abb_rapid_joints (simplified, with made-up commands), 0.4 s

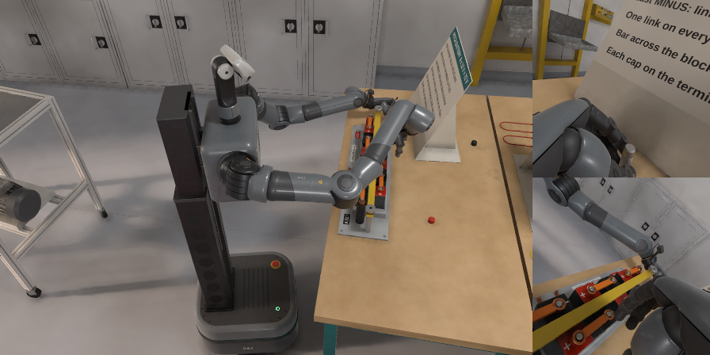R joints 79 28 -51 71 102 -79 -43, 609 67 180, 0 0 -100, -14 99 0, 50, tips 16 13 123, 27 80 125, 6 80 124, -13 40 66. L joints 21 36 3 74 48 -37 51, 726 444 31, 56 -60 -57, -73 -69 1, 7, tips 17 -35 123, 25 -60 124, 6 -57 125, -13 -40 64. Torso joints 580. Base. Camera 199 -1165 1229, -3 73 -68, 100 -2 -7
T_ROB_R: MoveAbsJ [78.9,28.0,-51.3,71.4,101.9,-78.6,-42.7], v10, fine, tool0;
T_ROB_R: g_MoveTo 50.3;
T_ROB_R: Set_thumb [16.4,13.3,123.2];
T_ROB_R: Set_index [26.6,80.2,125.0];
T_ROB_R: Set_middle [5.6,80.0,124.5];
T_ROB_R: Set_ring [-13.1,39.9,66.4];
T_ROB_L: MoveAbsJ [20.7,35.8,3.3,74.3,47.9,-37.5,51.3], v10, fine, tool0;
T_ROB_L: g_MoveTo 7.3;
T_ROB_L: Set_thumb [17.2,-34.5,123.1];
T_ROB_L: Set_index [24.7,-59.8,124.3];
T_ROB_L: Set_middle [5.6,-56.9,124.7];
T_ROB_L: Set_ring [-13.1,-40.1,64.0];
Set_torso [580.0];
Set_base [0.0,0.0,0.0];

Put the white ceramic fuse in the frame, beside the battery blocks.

T_ROB_R: g_MoveTo 50.2;
T_ROB_R: Set_thumb [16.6,13.0,123.0];
T_ROB_R: Set_index [26.9,80.8,124.7];
T_ROB_R: Set_middle [5.6,80.7,124.4];
T_ROB_R: Set_ring [-13.2,40.4,65.9];
T_ROB_L: MoveAbsJ [20.6,35.7,3.5,74.7,47.3,-37.8,52.0], v10, fine, tool0;
T_ROB_L: g_MoveTo 0.0;
T_ROB_L: Set_thumb [18.9,-50.1,118.0];
T_ROB_L: Set_index [23.6,-52.4,122.1];
T_ROB_L: Set_middle [5.6,-48.0,120.7];
T_ROB_L: Set_ring [-13.2,-40.1,59.5];
